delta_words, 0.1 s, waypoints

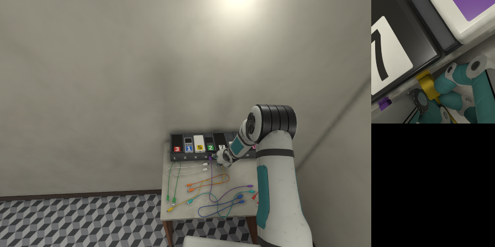R 220 888 620, -5 87 49, 1 49 -87, 23, tips 0 28 100, 14 -3 132, 8 12 132, -9 13 132, -15 -2 133. Base. Camera 922, 0 69 73, 100 0 0

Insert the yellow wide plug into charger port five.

R left 1 up 2 away 9 tipaway 0 close 16t500500500i495501497m496495496r505494496l506500496 B500500500
